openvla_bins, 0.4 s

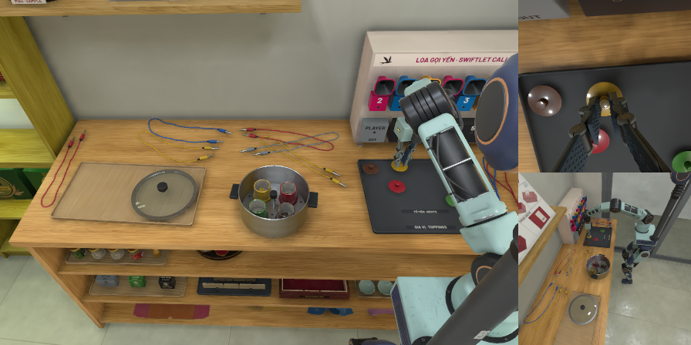R 502 -42 1322, 4 68 74, 98 -15 9, 15. Base. Camera 1006, -3 -68 -73

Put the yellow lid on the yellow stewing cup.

66 121 99 128 128 128 22 128 128 128
